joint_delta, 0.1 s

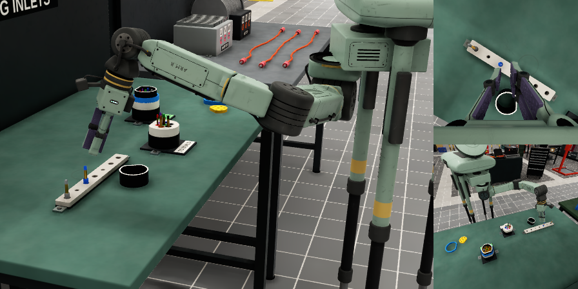R joints -69 99 73 90 93 89 -36, 800 231 950, 35 8 -93, 23 -97 1, 18. Torso joints 587. Base. Camera 546 1578 1460, -1 -94 -35, -100 1 2

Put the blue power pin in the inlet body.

R495483506481507479566500
